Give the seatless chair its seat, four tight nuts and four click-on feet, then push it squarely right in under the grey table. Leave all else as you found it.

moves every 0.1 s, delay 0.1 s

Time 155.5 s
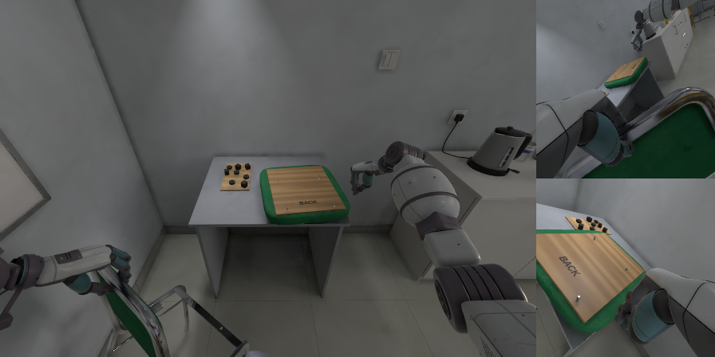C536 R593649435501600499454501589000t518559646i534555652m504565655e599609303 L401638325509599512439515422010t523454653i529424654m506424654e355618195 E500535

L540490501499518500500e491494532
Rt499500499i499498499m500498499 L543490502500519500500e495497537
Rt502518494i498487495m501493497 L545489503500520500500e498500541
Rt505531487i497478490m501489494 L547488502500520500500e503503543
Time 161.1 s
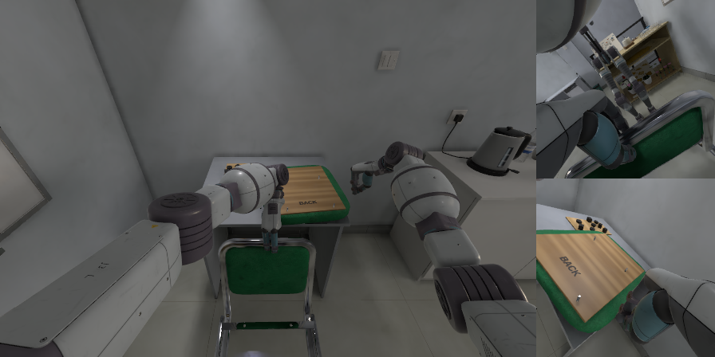C536 R593649436501600500454501589000t518557647i533560654m504564655e599609303 L499670382501599486499514599020t522463654i529424653m506421653e456584325 E500535

Ri500501500 Lt500506499i500492500m500492501
Rt502511496i498491496m501496498 Lt499511499i500485501m500488501
Rt504526490i497482491m501491495 Lt499511499i500481501m500488501
Rt505533484i498478488m502488493 Lt500510499i501484500m500489500
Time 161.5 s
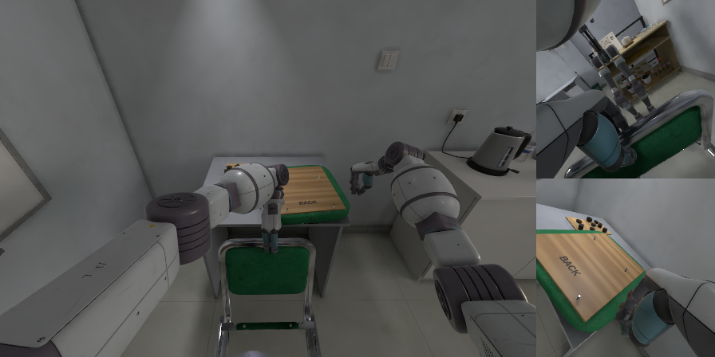C536 R593649435500600499454501589000t518550649i533562655m505564655e598609303 L499670382501599487499513599033t522468654i529415654m506413654e455585325 E500535

Rt504524489i496486492m501491495 Li501494500m500494500
Rt503513494i499493497m501493496 Lt500503500i500501500m500498500
Rt505506497i505496500m501495498 Li500504500m500501500
Rt504499500i505501502m502497499 Li500504500m500503500
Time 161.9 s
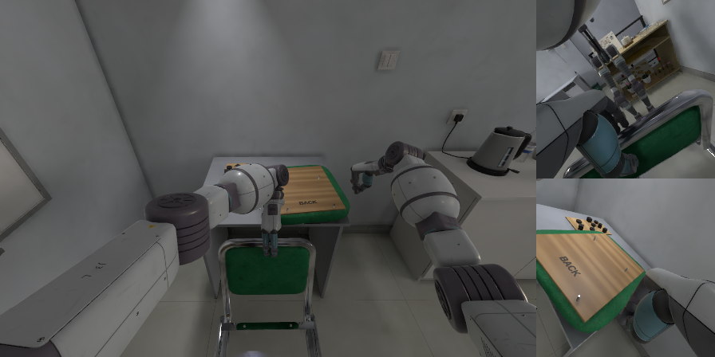C536 R593649436500600499454501589000t514559647i527557651m503565655e599609303 L499670382501599487499513599054t522477653i530402654m506403654e455585325 E500535

Rt501492502i501507503m501500500 Li500504500m500503500
Rt500489503i500509503m501501501
Ri501508503 Li500501500
hold
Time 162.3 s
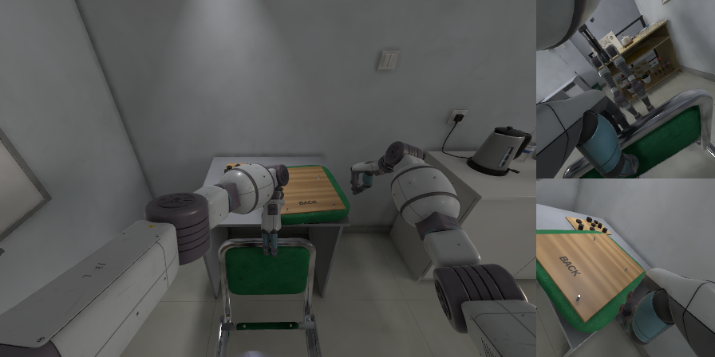C536 R593649435500600499454501589000t517555648i533560654m504565655e598609303 L499670382501599487499513599051t521478653i530407654m506406654e455585325 E500535

Rt502510497i499493497m500496498 L500499500
R499500498500500501500t504526490i498482492m501491495 L500494501
R498499495499500502500t505528487i497482490m501489493 L500487501
R496499490498500503500t504515493i497496496m501498497 L500475502
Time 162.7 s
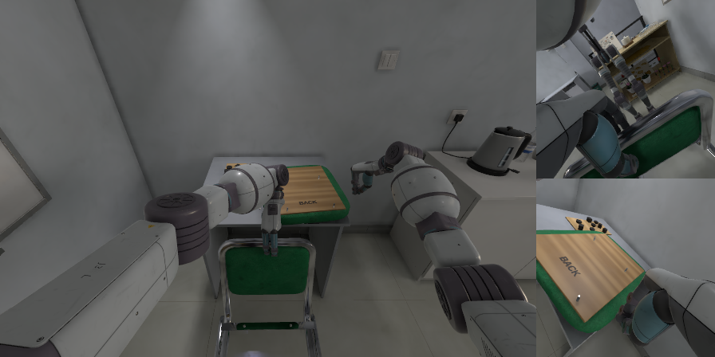C536 R593649435500600499454500589000t518554648i534556653m504563654e599609303 L499670382501599487499513599051t521478653i530407654m506406654e455584325 E500535

R494499487498500505500t502485502i501518503m500515501 L500465501
R493500484497500506500t500462505i505540505m500526502 L497459502500499501500
R493499483497500507500t499458505i503541506m500528502 L495460502500497501500e479480506
R493499482496500507500t501472503i500526502m501520501 L488469502500493503500
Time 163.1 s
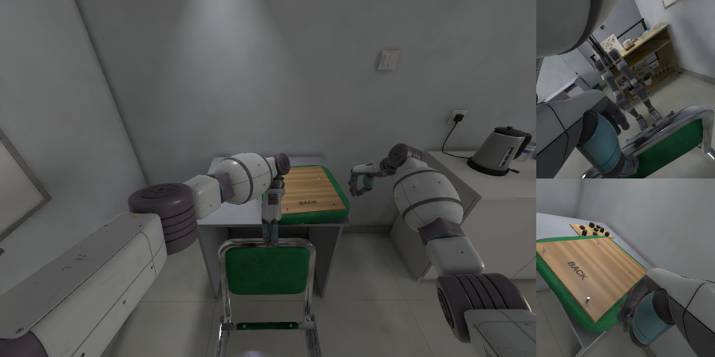C536 R590649430494600497454500589009t517545649i533571654m504578655e600613300 L499657383500599488499512599051t521478653i530407654m506406654e448579327 E500535

R493500482496500507500t503490501i498509500m502509500 L481481501499489506500e477486503
R492500482496500507500i498502499m501503499 L474493501499486508500e476489501
R492500483497499507500t502501501m501500499 L471500502499484508500t500502500i500498500m500498500e475493500
R492499483497499507500t502501500i499500499 L469503502499483509500t500503500i500497500m500497500e476498497
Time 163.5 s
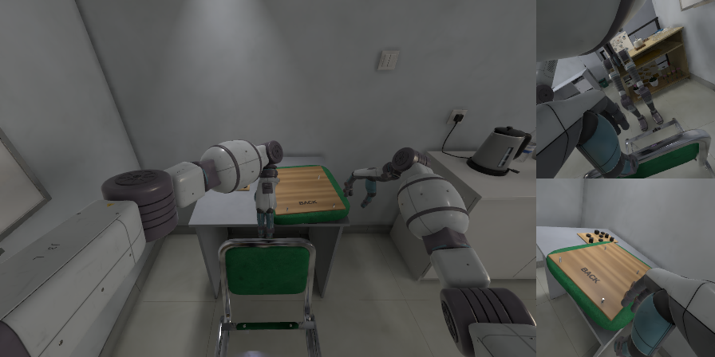C536 R587648423485599492454500589059t518518652i532597656m505597656e601617295 L493648383495599488487512598051t521478653i530407654m506406654e438573328 E500535

R492501482496500507500t502501500 L469505501499482509500e475502496
R493499482496500507500 L469503502500482509500e474500496
R492500482496500507500 L469504502500483509500
R492500482496500507500t501501501 L469504502500483509500
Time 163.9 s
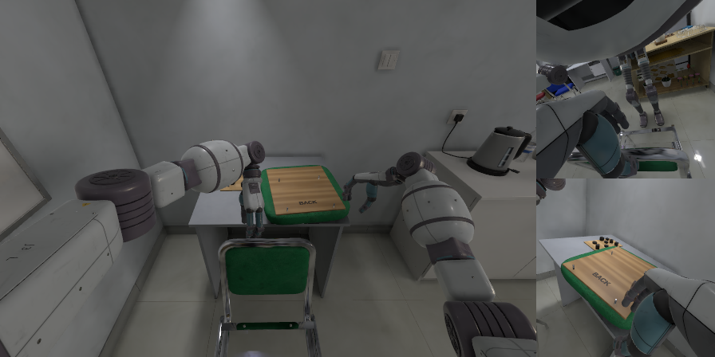C536 R583648416476596488454500589058t520519652i531597655m505597655e602621291 L480649384486598485461509592056t521480653i530404654m506404654e427572327 E500535

R492500483496500507500i499499500 L469503502500483509500
R493500483497500507500 L469503502500483510500
R493500482497500507500i499499499 L469504502500483510500
R493501482496499507500 L469504502500482509500e477496495
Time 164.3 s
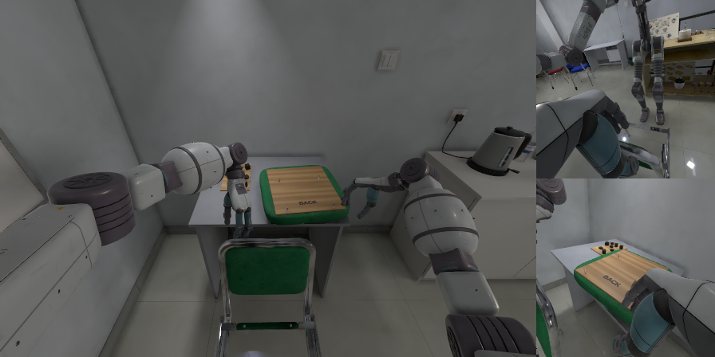C536 R579648407465592483454499589057t521520653i530596655m505597655e602626286 L465650384476595479437501577056t521480653i530404654m506404654e418573325 E500535

R492501482496499507500 L469504502500482509500
R492500482496500507500 L468503503500483509500
R492501482496500507500 L468505502500483509500
R492500483497500507500 L469504502500483509500
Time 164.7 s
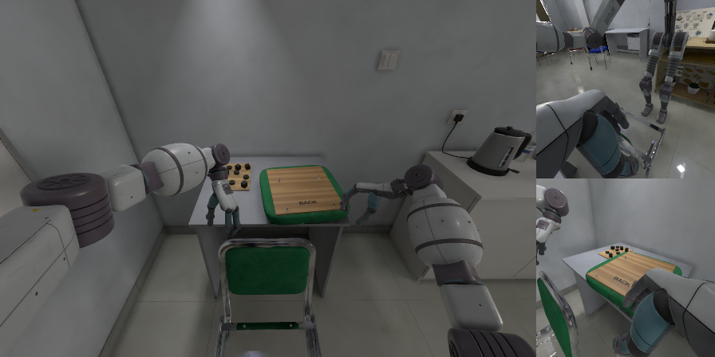C536 R576648399457588478454499589056t521520653i530596654m505597655e602630281 L451652385469591472420491559056t521480653i530404654m506404654e409572322 E500535

R492500482497500507500 L469504502500483510500
R492501482496500507500 L468504502500483510500e482495494
R493501483496499507500 L468503503501483509500e482494494
R493500483496499507500 L468503503501483509500e482495493
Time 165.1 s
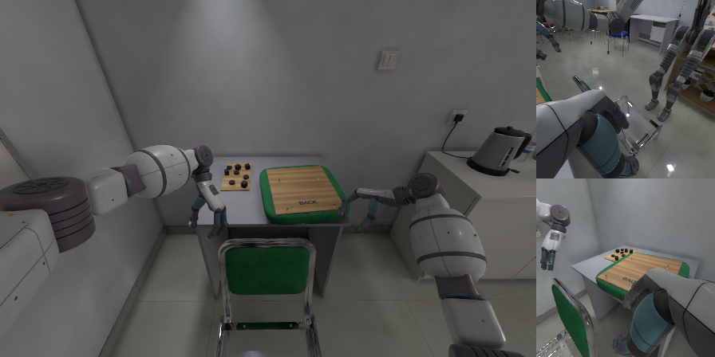C536 R572648392449582475454499589056t521520653i530596654m505597655e601635276 L438654385465586463410479537056t521480653i530404654m506404654e401571320 E500535

R493500484496500506500 L468505502500483509500e483498493
R494501488496500506500 L467505502500483510500e484498493
R496501492496499506500 L468504503500483510500e485497493
R497500496495499506500 L468503503500483509500e486496493
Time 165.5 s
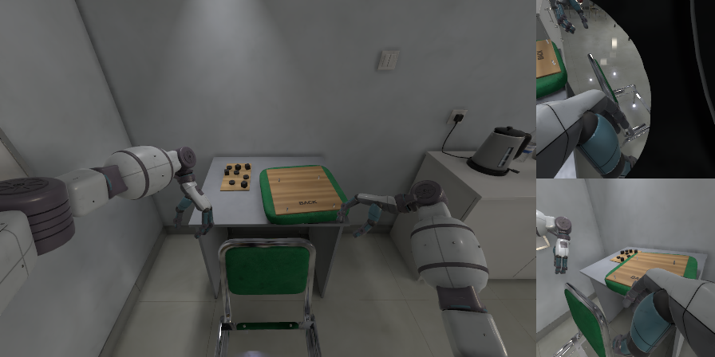C536 R569648385442576470454500589056t521520653i530596654m505597655e599638272 L425655385464581454407466514056t521480653i530404654m506404654e394570317 E500535

R498502498494500506500 L468505502500483509500
R499501500495500506500 L469504502500483509500
R499501500495499505500 L471504501499483509500
R499501500495499505500 L479506496497484508500
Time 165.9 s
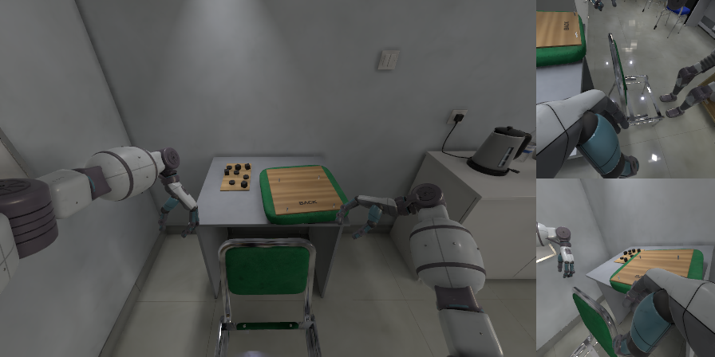C536 R568648383436568465454502589056t521520653i530596654m505597655e598638273 L411656386466576445412454491056t521480653i530404654m506404654e389569314 E500535

R499500500495500505500 L487507492494485506500
R500501500495500505500 L497510486490486503500
R499501500495499505500 L505511481487487501500
R499501500495499505500 L509511479485487500500
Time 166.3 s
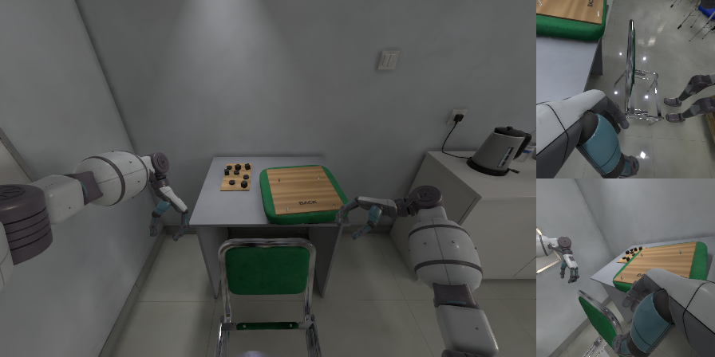C536 R568648383431560460453505588056t521520653i530596654m505597655e597637275 L406659382474568431420445477056t521480653i530404654m506404654e388572313 E500535

R499502500494500505500 L510512479485487500500e508514500
R499502500494500505500 L510512479485487500500
R499501500495500506500 L510511478485487500500
R499501499495499505500 L510512477485487500500
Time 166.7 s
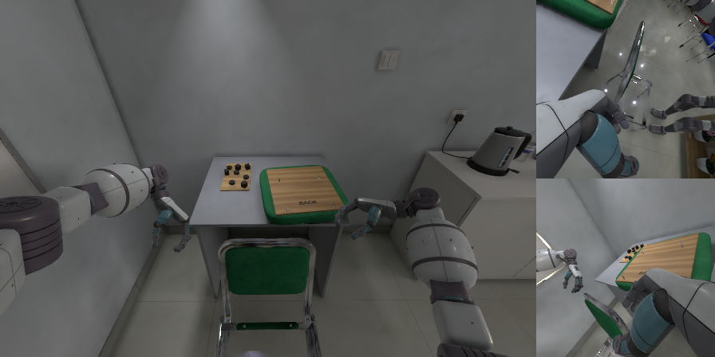C536 R567648383427551455452509587056t521520653i530596654m505597655e596636277 L410663373488552415424440474056t521480653i530404654m506404654e390578312 E500535

R499501499495499505500 L509512478485487500500
R499500500495500505500 L509512477485487500500
R499502500495500505500 L509513477485486500500
R498501500495500505500 L509512477485486500500
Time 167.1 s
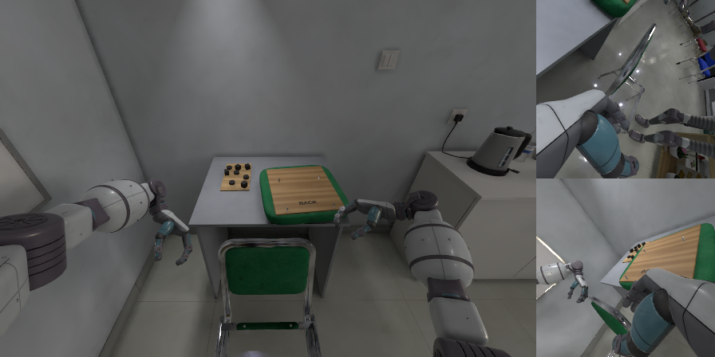C536 R566648383424542451450511586056t521520653i530596654m505597655e595635279 L415667363505532405429434474056t521480653i530404654m506404654e390586309 E500535

R498501499495499506500 L509512477485487499500e491514486
R499501499495499506500 L508513476485487499500
R499501500495500505500 L508514478485487500500
R499501500495500505500 L506517480485486500500
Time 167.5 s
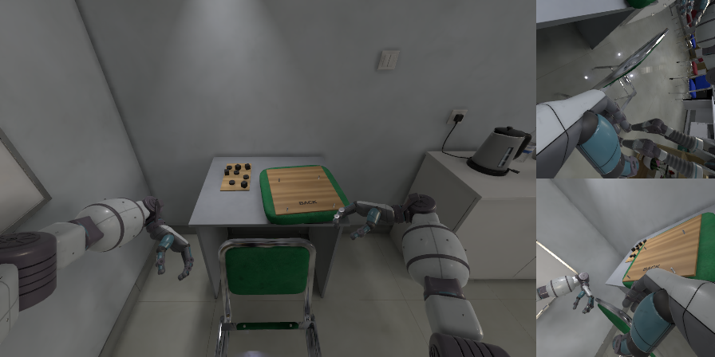C536 R566648382421532447449513585056t521520653i530596654m505597655e593635281 L420671353523511403434429476056t521480653i530404654m506404654e386592304 E500535

R498501499495499505500 L504519482485486500500
R499502499495499505500 L501522485485486499500
R499502500495500505500 L500524488485487499500
R499502500494500505500 L500526488485487499500
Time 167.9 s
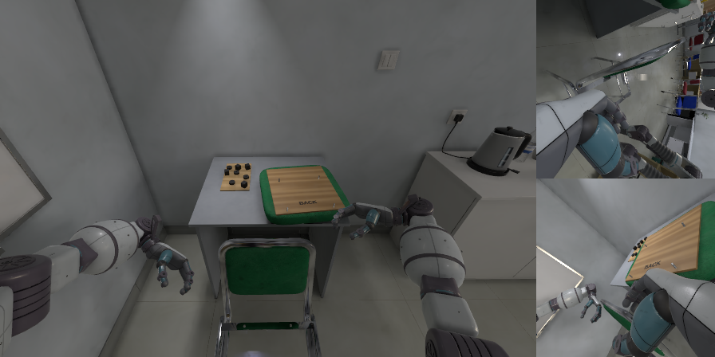C536 R565648382420523445447516583056t521520653i530596654m505597655e592634283 L423678346542491410438425479056t521480653i530404654m506404654e385601298 E500535

R498501499494499505500e500498502 L500525488485487500500
R498501499495499505500 L500525487485487500500
R499501499495500506500e504497501 L499525486485487499500e514530484
R498501500495500506500 L500525486485487499500e516531482
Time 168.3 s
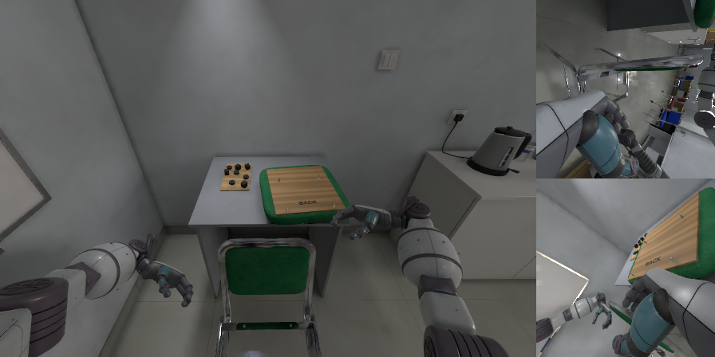C536 R564648381419512443445518582056t521520653i530596654m505597655e591633284 L423688341558472423441421484056t521480653i530404654m506404654e390612293 E500535

R499502499495500505500 L500525486485487499500e514528482
R499501499495500505500 L501524487485488499500e514524484
R499502499495499505500 L501525486485488500500e512523483
R498501500495499505500 L501524486485487500500
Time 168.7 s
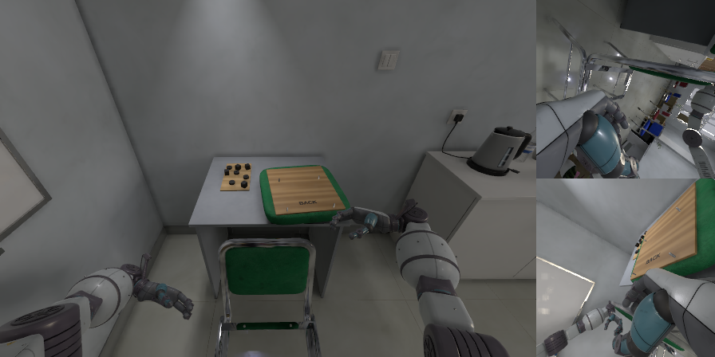C536 R564648381418501442444520580056t521520653i530596654m505597655e591633284 L424697337570457443442419490056t521480653i530404654m506404654e396624286 E500535

R498500500495500505500 L501523485485487499500
R497502498495500505500 L500524485485487499500
R498502498495499506500 L501524486485487499500
R498501499495499506500 L500523486485487500500e489517466
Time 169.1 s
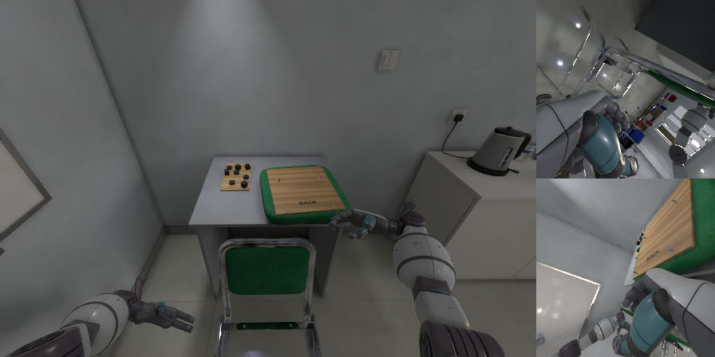C536 R563648381419491442442522578056t521520653i530596654m505597655e590633285 L425707332578446467442418497056t521480653i530404654m506404654e398632278 E500535

R498502499494500505500 L502523486484487500500e486518460
R498501499495500505500 L500523486485487500500e486516459
R499501498495499505500 L502523486485487499500e489515460
R499502499495499505500 L502522486486487499500e489513461
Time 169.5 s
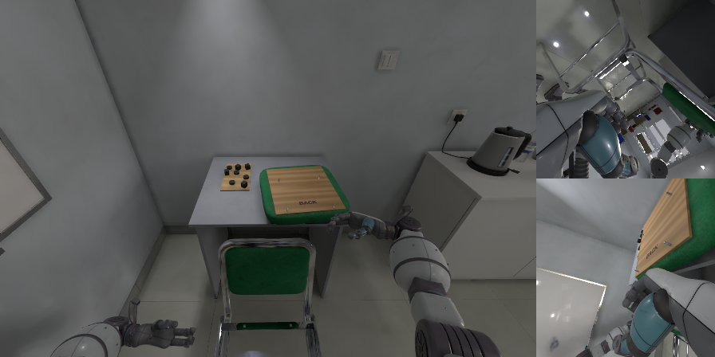C536 R562648380420482443440523577056t521520653i530596654m505597655e588633286 L426715328581442491442419504056t521480653i530404654m506404654e394639263 E500535

R498502499495500505500 L501519488487488500500e491511462
R498500500497500504500 L500514490489491500500
R499500499498500502500 L501510493492494500500
R500501500 L501506497
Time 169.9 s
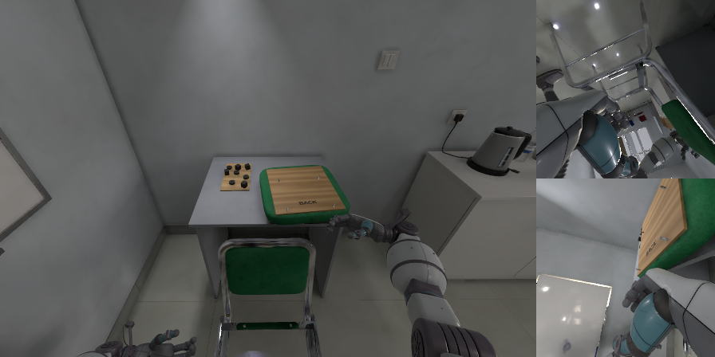C536 R561648380422471444438523574056t521520653i530596654m505597655e587633287 L426724323579442518440421510056t521480653i530404654m506404654e391644249 E500535

L501502499499499500500
L500501500500499500500
hold
L500500500
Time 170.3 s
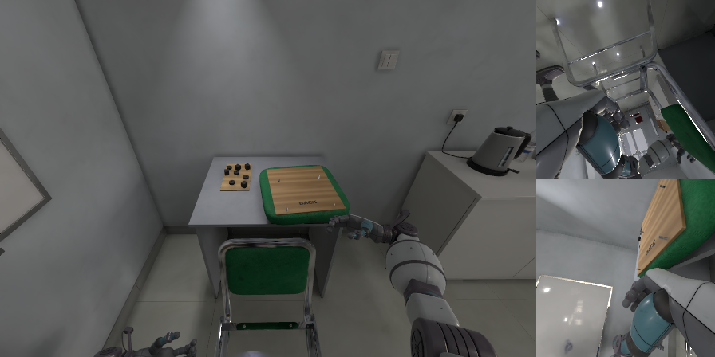C536 R561649380422470444437524574056t521520653i530596654m505597655e586633287 L426725322579442522439421511056t521480653i530404654m506404654e391645246 E500535

R500503499 L501502499e501504496
R500508499499500500500e499508500 L501507497e503510494
R500514499e498516499 L501513497499500500500e502517492
R500516499e497523499 L500516498e500521492
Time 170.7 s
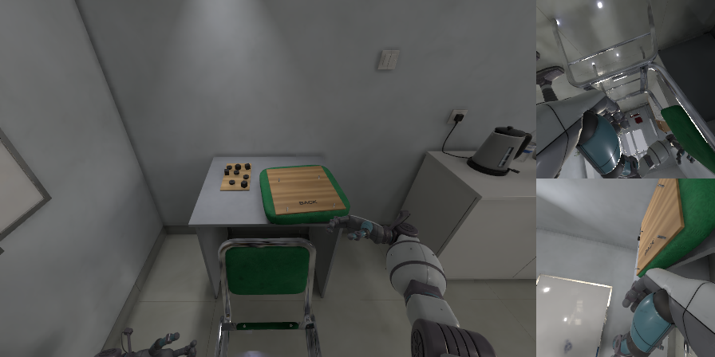C536 R561649379422470444437524574056t521520653i530596654m505597655e586633286 L426726321579442523439421510056t521480653i530404654m506404654e392646245 E500535

R500519499e498528498 L499519499e499525492
R500521500500500501500e498528500 L499522500e501526494
R500525500e499527501 L500525500500500500500e505527499
R500525501e499526501 L501525501e506526502
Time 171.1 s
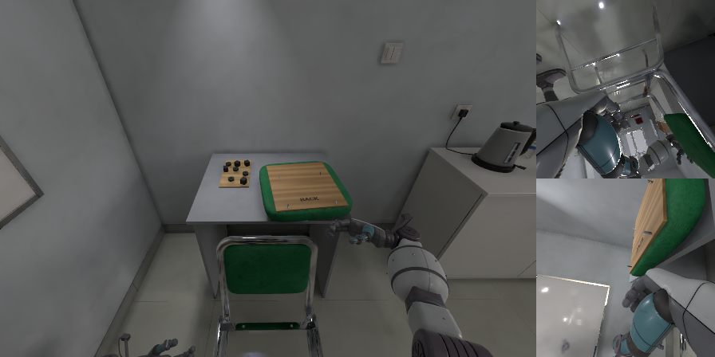C536 R561649375423470444437525574056t521520653i530596654m505597655e586635282 L426725317579443523439421511056t521480653i530404654m506404654e392647239 E500535

R500522501500500500500e499526500 L501522501e502525499
R500521500e498526500 L500521500e501524497
R500519500e498525499 L499520500e500523495
R500519500e499525499 L499520501e500523497
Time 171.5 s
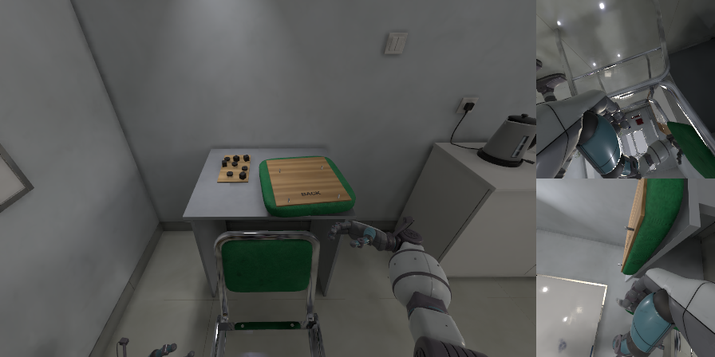C536 R561649372423470444437524574056t521520653i530596654m505597655e585636278 L426725314579443523439421511056t521480653i530404654m506404654e394647235 E500535

R500520501e499524499 L500520501e501523498
R500521500e499524499 L500520501e501522498
R500520500e499523500 L500521501e502522499
R499520500e499523500 L500520500e502522499
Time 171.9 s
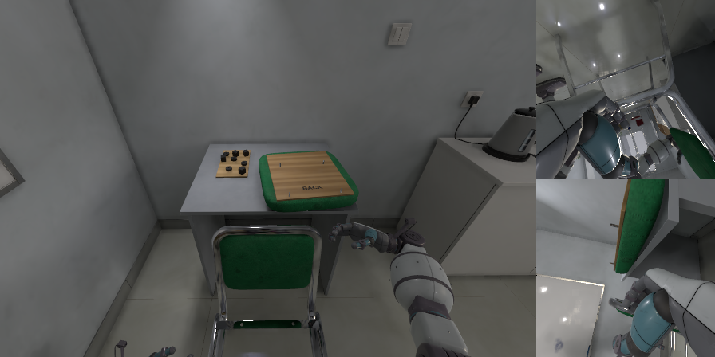C536 R562648370423470444437524574056t521520653i530596654m505597655e585637276 L426725311579443523439421511056t521480653i530404654m506404654e394647232 E500535

R499520501e500522500 L501520500e502522499
R500521500e500522500 L500521500e503522501
R501521500e500522500 L500522500e503522502
R500521500e499522500 L500521501e502521500
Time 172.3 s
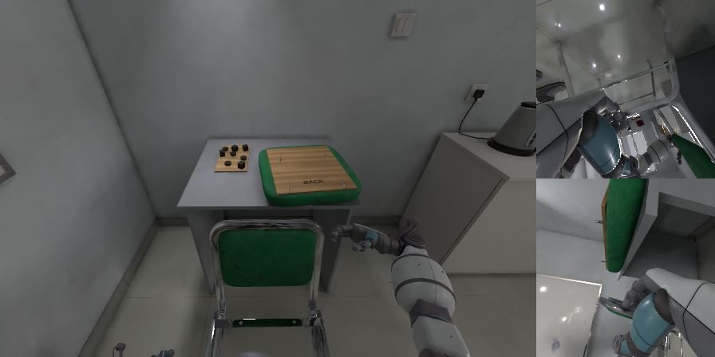C536 R561648368423470444437524574056t521520653i530596654m505597655e585637274 L426724310579443523439421511056t521480653i530404654m506404654e395647230 E500535

R500520500e499523500 L500519501e501521499
R500520500e499523500 L500519501e501521498
R500520501e500523500 L500521500e502522500
R500522501e500523500 L500523500e503522502
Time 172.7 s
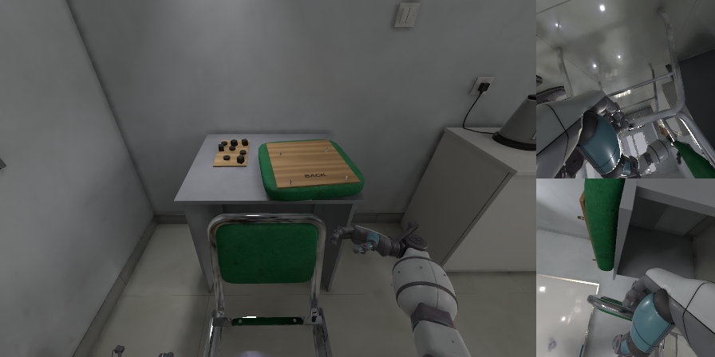C536 R562648366423470444437524574056t521520653i530596654m505597655e584639272 L426724308579443523439421511056t521480653i530404654m506404654e396649228 E500535

R500521500e500524500 L500522500e502522499
R500521500e499524499 L500520500e501523498
R500521500e499524500 L500520500e501523498
R500521500e500524500 L501521500e502523499
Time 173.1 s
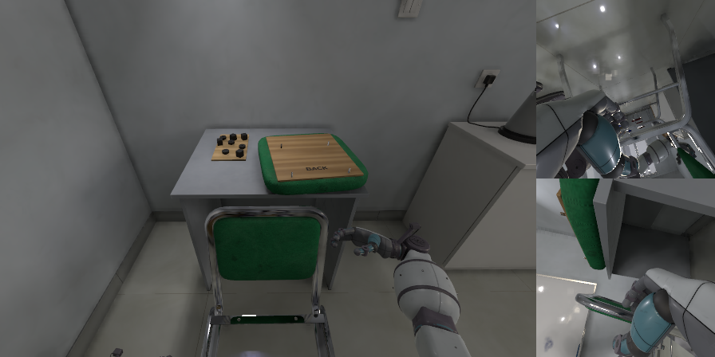C536 R562647363423470444437524574056t521520653i530596654m505597655e584638269 L426724305579443523439421511056t521480653i530404654m506404654e397648226 E500535

R500521500e500524499 L500522501e502523500
R500521500e500525499 L500521501e502523499
R500520500e499526499 L500520501e501524497
R500519500e499526499 L500519501e501524496
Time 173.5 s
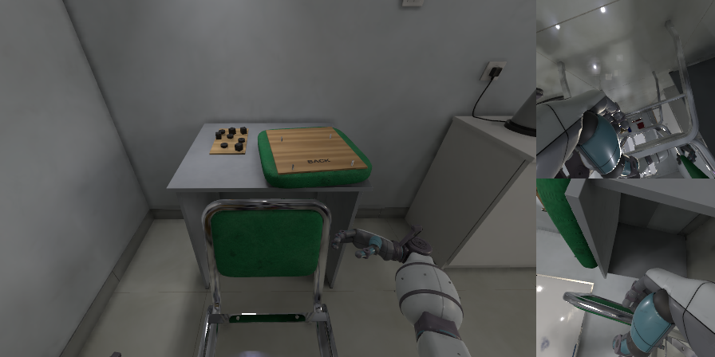C536 R562647361423470444437524574056t521520653i530596654m505597655e584639266 L426724303579443523439421511056t521480653i530404654m506404654e398648223 E500535

R500520500e500526500 L500521500e502524497
R500519501e500526499 L500519501e501524496
R500516501500500500500e500527499 L500516501e500525491
R500511500e500525498 L500511501501500500500e500522488
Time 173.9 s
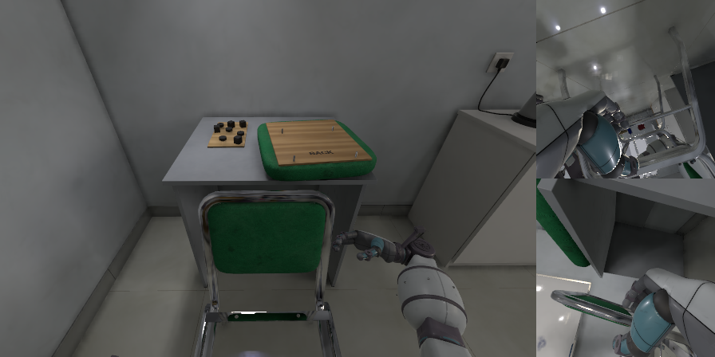C536 R562645358423470444437524574056t521520653i530596654m505597655e584640263 L427722300579443523439421511056t521480653i530404654m506404654e398648218 E500535

R500506500501500500500e501516498 L500507500e502515493
Re501506499 Le503507498
R500500500
hold
